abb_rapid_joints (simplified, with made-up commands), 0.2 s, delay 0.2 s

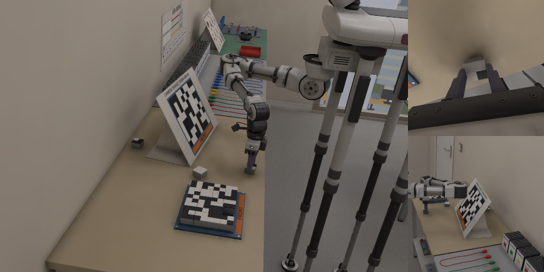R joints 22 92 -100 139 84 -83 128, 452 229 39, 0 -1 -100, -18 -98 1, 40. Torso joints 679. Base. Camera 515 1516 818, 9 -88 -47, -99 -14 7
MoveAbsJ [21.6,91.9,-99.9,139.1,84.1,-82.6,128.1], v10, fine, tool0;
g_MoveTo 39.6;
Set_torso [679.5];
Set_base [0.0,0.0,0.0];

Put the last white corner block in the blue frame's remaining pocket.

MoveAbsJ [16.9,94.2,-94.3,134.6,90.4,-84.6,126.9], v200, fine, tool0;
g_MoveTo 0.0;
Set_torso [680.9];
Set_base [0.1,0.0,0.0];
